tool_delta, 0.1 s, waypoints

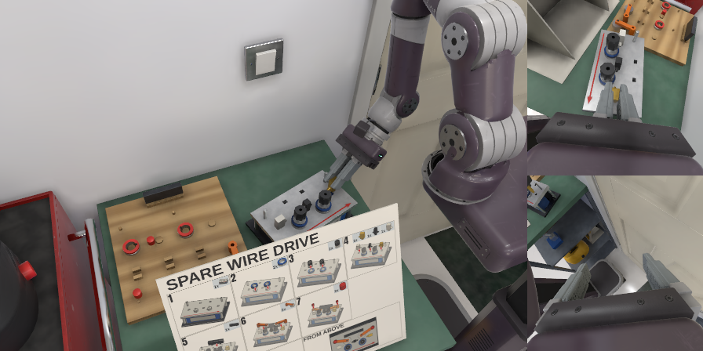R 680 696 861, -66 74 9, 23 9 97, 94. L 159 772 617, -57 69 -43, -59 1 80, 13. Base. Camera 884, 0 77 63, 100 0 0

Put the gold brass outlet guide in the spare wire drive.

R501500500 L501500501500500500487 B501500499
